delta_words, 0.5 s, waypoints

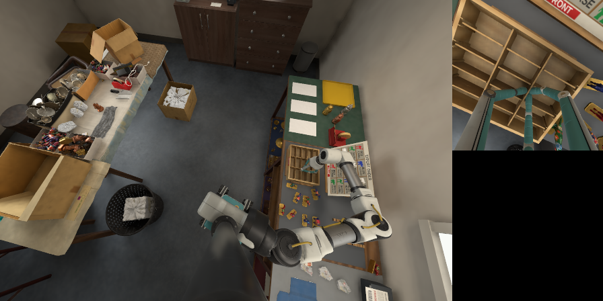R 563 1080 271, -2 100 -1, -22 -2 -98, 4, tips 0 -8 199, 6 7 199, -6 7 199. Base. Head 30 69. Camera 1132, -1 93 36, 100 1 0

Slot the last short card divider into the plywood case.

R up 40 near 1 open 15t500494500i509502500m490502500 B500500500
